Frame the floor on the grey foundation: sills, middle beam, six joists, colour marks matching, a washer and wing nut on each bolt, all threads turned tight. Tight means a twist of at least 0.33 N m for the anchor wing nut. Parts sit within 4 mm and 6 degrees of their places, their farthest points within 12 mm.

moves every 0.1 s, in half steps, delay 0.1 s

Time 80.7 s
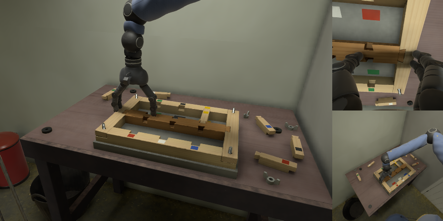C527 R472601456500600501404499528131t500422677i515576678m485575678e553473400

R497526494495502487500t500506501
R497514494497500492500m500502500
R497504494497500494500m500502500
R497498494498502496500
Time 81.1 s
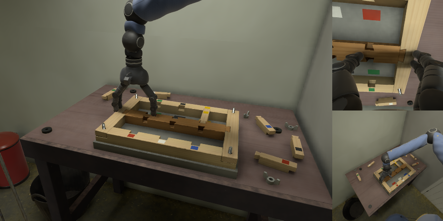C527 R472601456499600501404499528131t500424677i515577679m485577679e553473399

R494492495500502497500i500499500m500501500
R494484495500500497500
R496474496500498497500t500498499i500499499m500499499
R499470499500490497500t500496499
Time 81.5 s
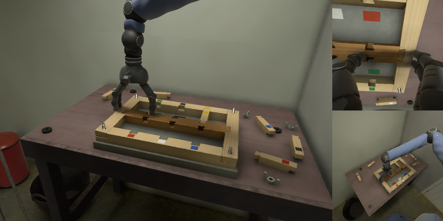C527 R472599456499600500404499528127t500428678i515576679m485577679e553472399

R499472499499480499500t500496499m500498500
R499480499500470500500e500484500
R499488499500464500500e504482498
R499494499500462500500
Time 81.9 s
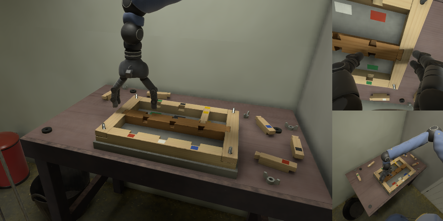C527 R472594455500600501401500512129t500424677i515575678m485576678e554468399

R499496499500462500500
R499494499500462500500
R498496496500462500500
R497498497500462500500
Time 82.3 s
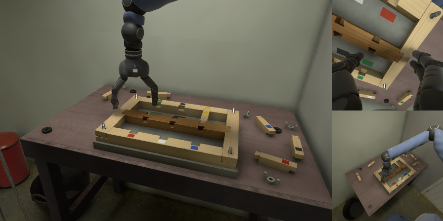C527 R473593455500600500401500484129t500424677i515575678m485575678e554466399

R499498499500460500500
R499498499500460500500
R500498497500462500500e500490500
R500498497500462500500
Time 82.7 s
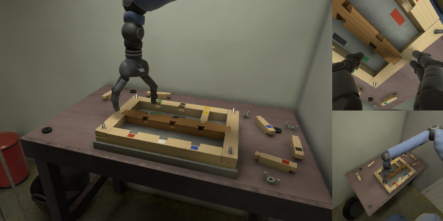C527 R473593455499600500410500457129t500424677i515576678m485575678e554465399

R499498499501462499500
R499498499501462499500
R499500499500462500500
R499500499500462500500
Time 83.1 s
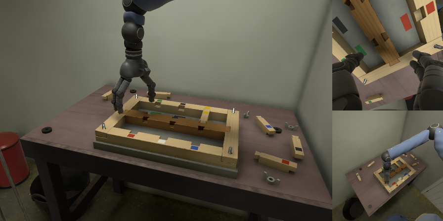C527 R473593455500600501425500434129t500424677i515576678m485575678e554463399

R498502496500462500500t500504500i500497500m500497500
R498502496500462500500t500512500i500489500m500489500e500494500
R500504497500462500500i500489500m500489500
R499504499500464500500t500508500i500489500m500489500
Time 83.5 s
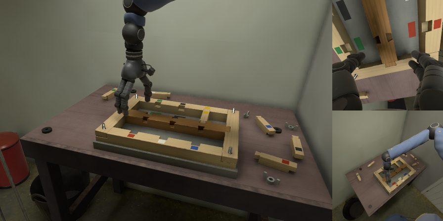C527 R473594455500600500446500416116t500431677i515569678m485569678e554463400

R499506499500466500500t500504500i500489500m500489500
R497508497500472500500t500504500i500489500m500489500
R497510497500478500500t500505500i500489500m500489500
R497512497500486500500t500508500i500489500m500489500
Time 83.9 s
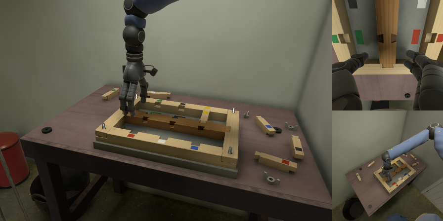C527 R473596455500600500467500406096t500437677i515556678m485556678e553462400

R499510499500492500500t500509500i500495500m500495500
R499506499t500509500i500495500m500496500
Rt500508500m500498500
Rt500501500i500495500m500495500
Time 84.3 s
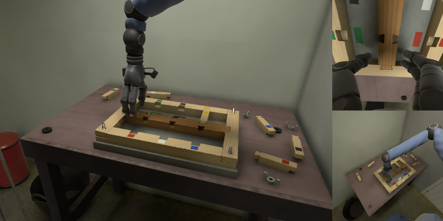C527 R474598455499600500472500404079t500447677i515548678m485549678e553464400

Rt500510499i500489499m500489499
Rt500504500i500497500m500498500
R497504500t500501500i500503500m500503500
R497512500
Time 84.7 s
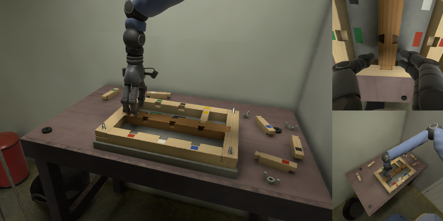C527 R474598455499600500472500404065t500454676i515541678m485542678e553464400

R497526500t500498500
R499534499e496516504
R497536497e496518504
R497532497501500499500t500504500i500496500m500496500
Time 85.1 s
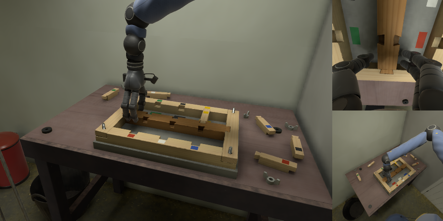C527 R474605455499600500472500404072t500452677i515546678m485547678e552466402

R497524497t500512500i500488500m500488500
R499514499t500512500i500488500m500488500
Rt500512500i500488500m500488500
Rt500503499i500498499m500498499
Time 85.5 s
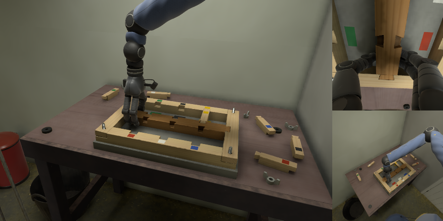C527 R474610455500600500472500404053t500462677i515537678m485537678e551470403

Rt500513496i500490497m500490497
Rt500524492i500482495m500482495
Rt500529490i500478494m500478494
Ri500478494
Rt500530490i500476494m500476494
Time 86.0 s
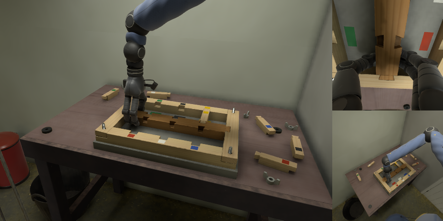C527 R474610455500600500472500404050t500464676i515536678m485536678e551470403

R496492499501500501500
R496488499
R499484499501500501500
R499484499
R499484499501500501500
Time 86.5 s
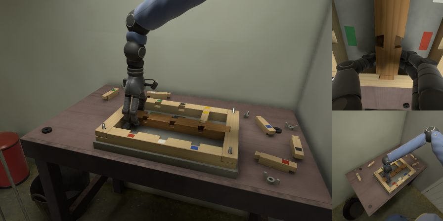C527 R474609455499600501472500404049t500464676i515536678m485536678e552469402

R497486500
hold
R497492500500500500500
hold
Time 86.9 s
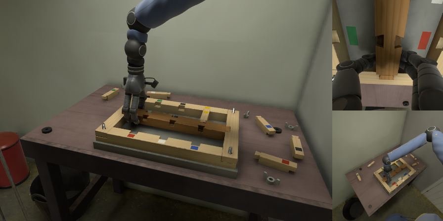C527 R474607455498600501472500404049t500464676i515536678m485536678e552469401

hold
R499492499501500501500
R499490499
R499488499500500503500
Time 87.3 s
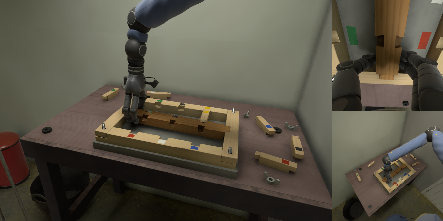C527 R474607455498600501472500404049t500464676i515536678m485536678e553469400

R497488497
R497490497501500501500
hold
hold
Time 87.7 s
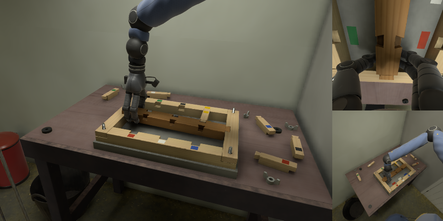C527 R474606455496600501472500404049t500464676i515536678m485536678e554468399

hold
R497498500
R497502500500500497500
R496504499
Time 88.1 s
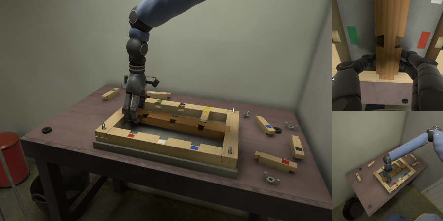C527 R474606455496600501472500404049t500464676i515536678m485536678e554468399

R497504497500500497500
R497504497500500497500
R499506499500500497500
R499506499500500497500
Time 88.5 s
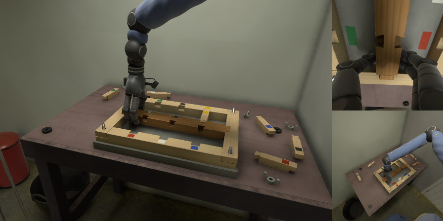C527 R474608455498600501472500404049t500464676i515536678m485536678e552469400

R497506497500500497500
R497504497500500497500
R497504497
hold
